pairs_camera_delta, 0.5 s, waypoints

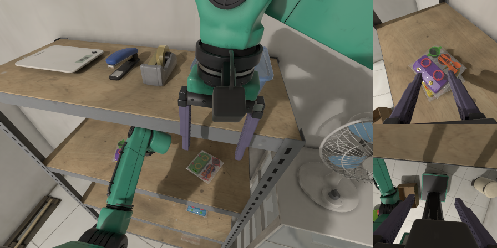R 45 40 302, 0 72 69, 97 16 -17, 80. L -216 98 718, -57 19 80, 61 -55 57, 50. Camera 656, 0 -72 -69

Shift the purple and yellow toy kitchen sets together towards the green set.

R: position x=-1 y=+0 z=+0 | L: position x=-18 y=-2 z=+16 rotation rx=+0.1 ry=+0.1 rz=-0.1
